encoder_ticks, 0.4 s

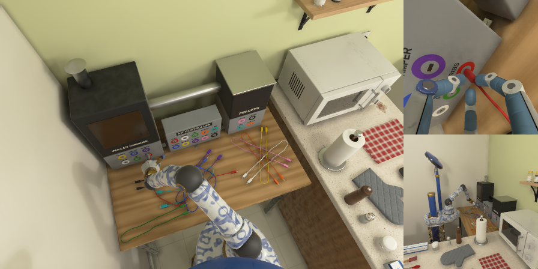R joints -27 51 13 99 -116 37 -43, 635 286 70, 76 0 -65, -65 0 -76, 17, tips 0 -17 147, 14 8 146, -14 8 146. Torso joints 588. Base. Camera 9 180 1335, 47 -15 -87, -32 -95 -1
1745,2632,2198,3177,731,2468,1559,17,0,-17,147,14,8,146,-14,8,146,588,0,0,2048

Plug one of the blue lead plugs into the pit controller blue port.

1724,2551,2206,3260,853,2536,1562,24,0,-19,147,17,9,146,-18,10,147,588,0,0,2048
